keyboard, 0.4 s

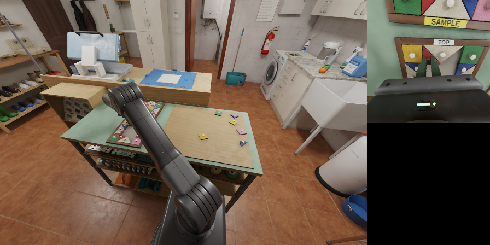R -388 631 704, 0 100 0, 100 0 -8, 12. Base. Head 11 42. Camera 666, 0 67 74, 100 0 0

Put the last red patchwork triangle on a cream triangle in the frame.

> a1 f5 w3 x12
